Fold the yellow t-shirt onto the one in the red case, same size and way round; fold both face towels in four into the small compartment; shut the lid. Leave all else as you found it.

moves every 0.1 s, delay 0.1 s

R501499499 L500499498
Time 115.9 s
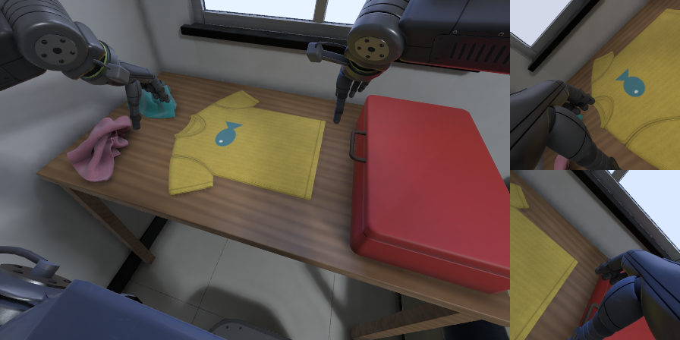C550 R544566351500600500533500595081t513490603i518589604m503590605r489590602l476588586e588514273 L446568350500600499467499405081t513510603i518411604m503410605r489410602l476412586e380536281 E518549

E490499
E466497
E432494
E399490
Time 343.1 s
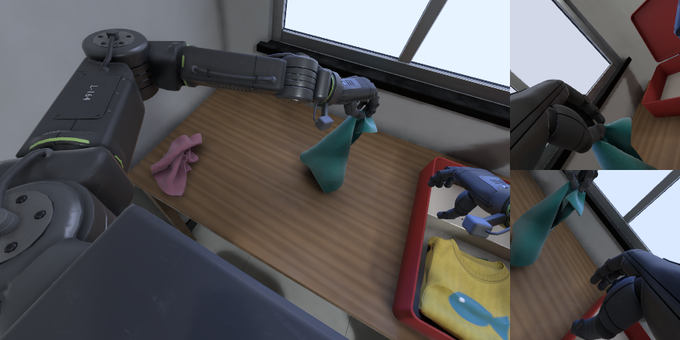C556 R587595297502599514515486598050t513508605i518570606m503571606r489571602l477573592e622545204 L557588345546588512415548478000t514460601i518448606m504450604r489454601l476453592e442554338 E530556

L449545495499500503500i499515495
L449546495499500503500m500505498
L450547495499500503500l500501500
L450547495499500503500t501486493
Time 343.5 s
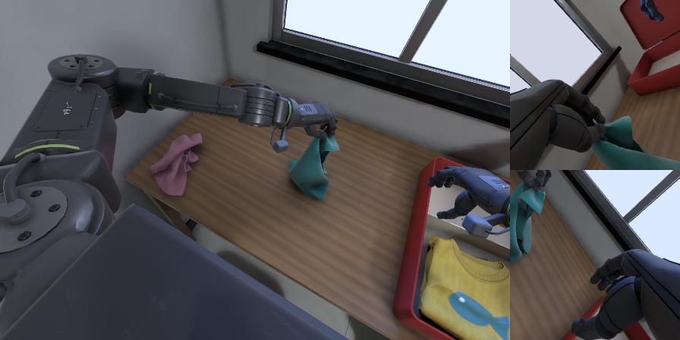C556 R587595297502599514515486598050t513508605i518570606m503571606r489571602l477573592e622545205 L539604343544589511414545478000t514460601i518448606m504450604r489454601l476453592e426561333 E530556

L451546495499500503500m500505498
L451546495499500503500
L451546495499500503500
L451546495499500503500i499515494
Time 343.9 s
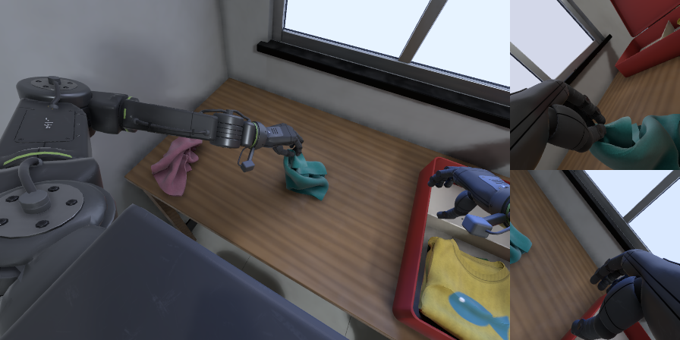C556 R587595297502599514515486598050t513508605i518570606m503571606r489571602l477573592e622545205 L522620342541591510412542478000t514461602i518448606m503451605r489454601l476454592e414566325 E530556

L451546495499501503500m500505498
L452545495500501503500
L459538495500500503500
L468530496
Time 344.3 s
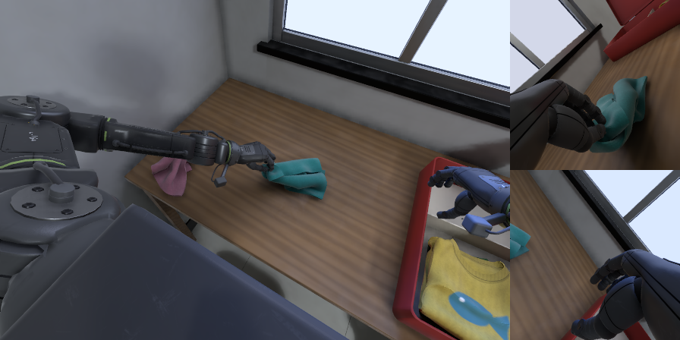C556 R587595297502599514515486598050t513508605i518570606m503571606r489571602l477573592e622545205 L506636341539592509411540478000t514461602i519450605m503451605r489454601l476454592e405569317 E530556

L481517497m501505498
L491508498500500501500
hold
hold
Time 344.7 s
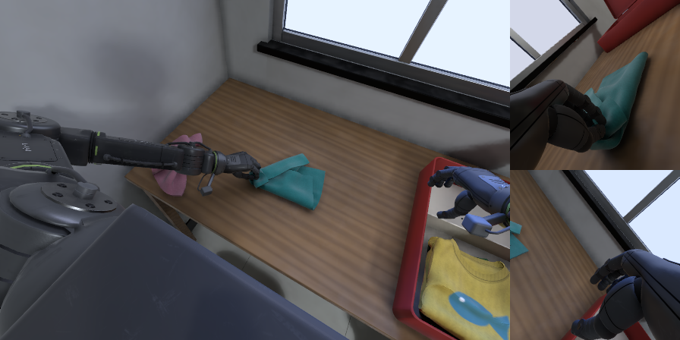C556 R587595297502599514515486598050t513508605i518570606m503571606r489571602l477573592e623545205 L497644341537592509410538478000t514461602i519450605m503451605r489454601l476454592e401571313 E530556

hold
hold
R494504505502497500500r500499500l500499500
R487510512504494500500t500502500i500498500m500497500r500498500l500497500
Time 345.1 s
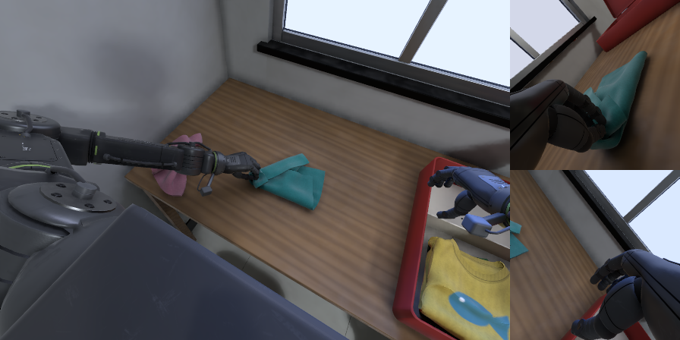C556 R587595297502599514515486598050t513508605i518570606m503571606r489571602l477573592e623545205 L497644341536593509410538478000t514461602i519450605m504451605r489454601l476454592e401571313 E530556

R478518522506490501500t500504500m500499500
R472524529508487501500t500511499i500495499m500497499r500497500l500497500
R468527534509486502500t500503500i500497500m500497500r500497500
R466529535510485502500t500506500i500497500m500496500r500496500l500497500
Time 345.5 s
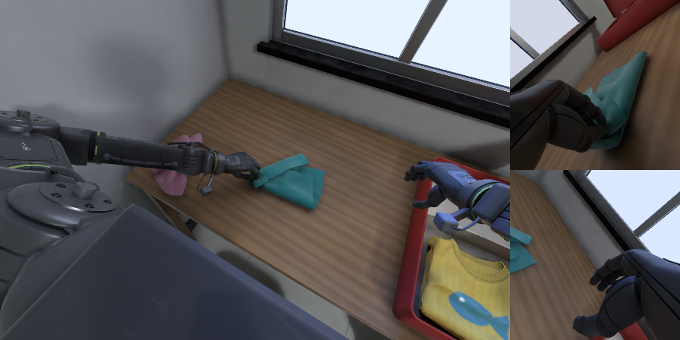C556 R579602306500598521503479598040t513515604i518567605m503568605r489568602l477569592e623548212 L497644341536593509410537478000t514461602i519450605m504451605r489454601l476454592e401571313 E530556

R466529535510484502500t500499500i500498500m500498500r500498500l500498500e493524538
R466529535511484502500t500503500i500498500r500496500l500497500e491526536
R466528535511484502500t500510498i500494499m500497499
R466529535511484502500t500502500i500496500m500495500r500496500l500496500
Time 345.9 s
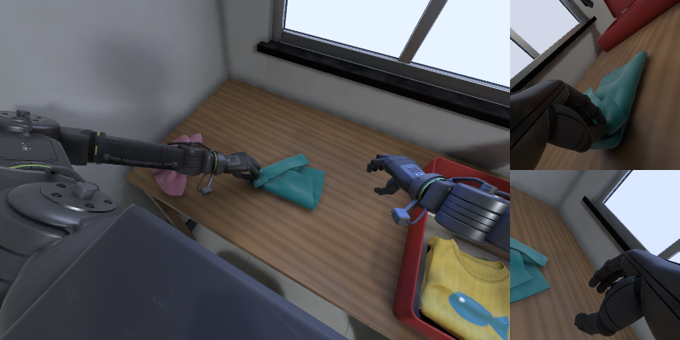C556 R568612319493595531486468594035t513517604i518564605m503565605r489564602l477566592e621556225 L497644341536593509410538478000t514461602i519450605m504451605r489454601l476454592e401571313 E530556

R467529535510485502500t500504499i500497500m500498500
R468530535510485502500t500497501r500497500l500499500
R470532535510486502500t500499500m500500501l500498500
R472535534510486502500t500505500i500497500m500498500r500498500l500498500
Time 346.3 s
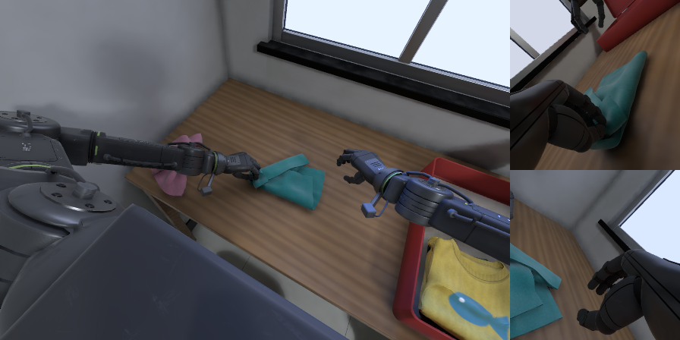C556 R556622332484591539470458586029t513520604i518560605m503563605r489561602l477563592e615567237 L497644340536593509410538478000t514461602i519450605m504451605r489454601l476454592e401571313 E530556

R475539533509487503500t500500501i500498500m500498500
R478541530508489503500t500501500i500499500r500499500l500498500
R483537524507491503500t500506498i500496499m500497499
R488529518505494502500t500499500i500499500m500497500
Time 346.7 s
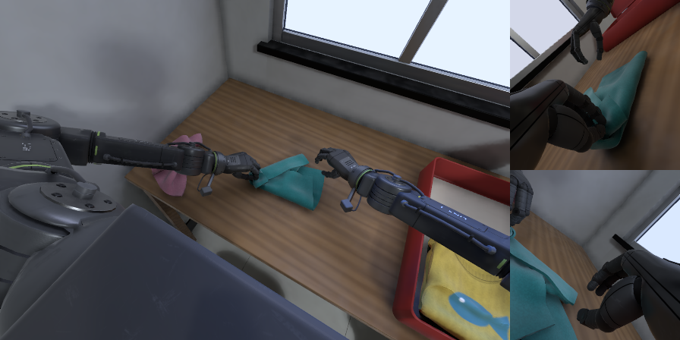C557 R548636344475586544459449576025t513522604i518558605m503561605r489559602l477561592e605581246 L497644340536593509410538478000t514461602i519450605m504451605r489454601l476454592e401571313 E530556

R494517510
R498507504502499501500
Ri500501500
R500500499501500500500
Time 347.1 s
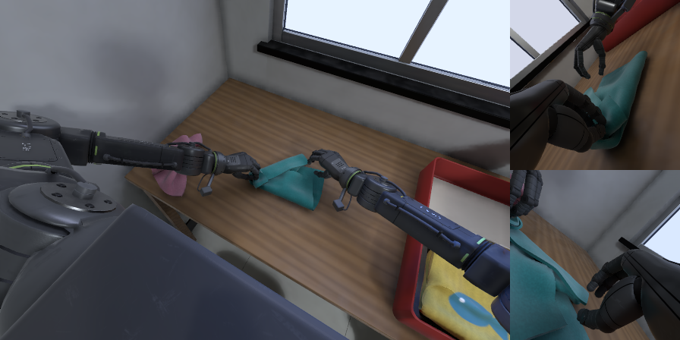C557 R545641348472584546457446572024t513521605i518557605m503558605r489559602l477560592e598588250 L497644340536593509410538478000t514461602i519450605m504451605r489454601l476454592e401571312 E530556

hold
Rt500499500i500501500m500501500l500501500
R499501503500499500500
R498503507t500497500i500502500m500503500r500502500l500503500
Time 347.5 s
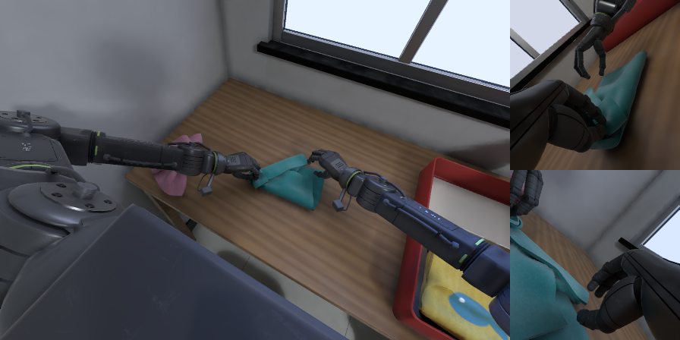C557 R545642348472584547457446572025t513520605i518558605m503558605r489559602l477560592e598589249 L497644340536593509410538478000t514461602i519450605m504451605r489454601l476454592e401571313 E530556

R496506513500497500500i500502500m500502500l500502500
R494509517500497499500i500502500m500502500r500503500l500502500
R493509518500497499500i500502500
R492507517500498499500t500499500l500501500
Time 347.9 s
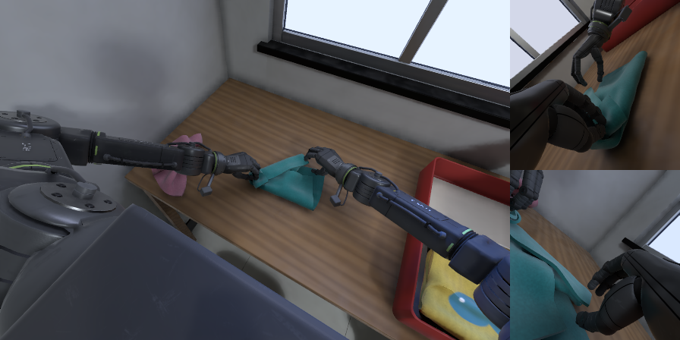C557 R543644353471584545454446570030t513518605i518560605m503561605r489561602l477563592e594589254 L497644340536593509410538478000t514461602i519450605m504451605r489454601l476454592e401571313 E530556

R492503515
R492501513501499500500
R493500510
R495499507
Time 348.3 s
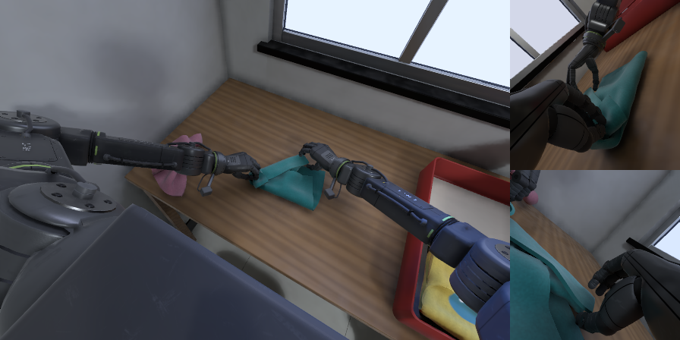C557 R541646358470584545452446569031t512517605i518562605m503561605r489562602l477563592e588589260 L497644340536593509410538478000t514461602i519450605m504451605r489454601l476454592e401571312 E530556

R497499503
hold
hold
hold
Rt500502500r500496500l500496500
